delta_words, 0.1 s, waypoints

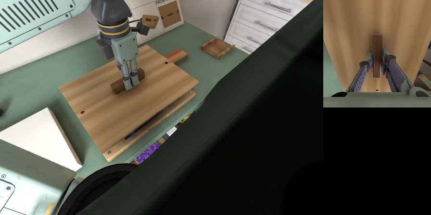R -100 321 322, 0 100 0, 66 0 -75, 22. Base. Head -41 56. Camera 418, 0 83 56, 100 0 0

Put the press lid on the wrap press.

R down 5 near 1 tipaway 0 close 11 B500500500 E502499
